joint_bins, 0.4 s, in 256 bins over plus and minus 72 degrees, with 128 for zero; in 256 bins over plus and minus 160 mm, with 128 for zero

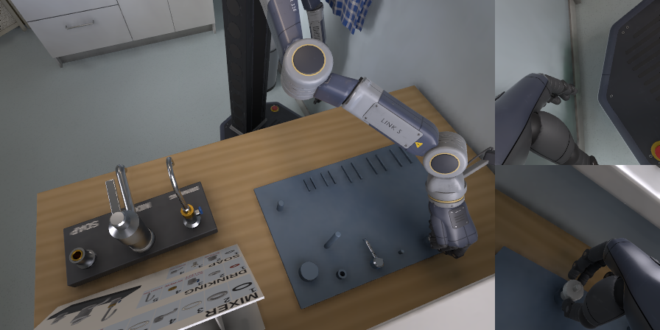R joints 26 70 -79 30 50 -45 47, 738 -333 862, 7 12 -99, 87 -50 0, 26, tips 15 26 124, 24 67 125, 6 66 126, -10 40 66, -21 39 60. L joints -12 -19 14 38 23 -12 -24, 82 240 435, -49 0 -87, -87 0 49, 96, tips 15 12 123, 21 -106 124, 4 -106 125, -13 -107 122, -28 -104 102. Torso joints 605. Base. Camera 523 -758 1505, -33 38 -86, 76 65 0

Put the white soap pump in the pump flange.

128 128 128 128 128 128 128 24 128 128 128 128 127 128 128 126 128 128 128 128 128 128 128 128 128 128 128 128 128 128 255 128 128 128 128 128 128 128 128 128 128 128 128 128 128 128 128 128 128 128
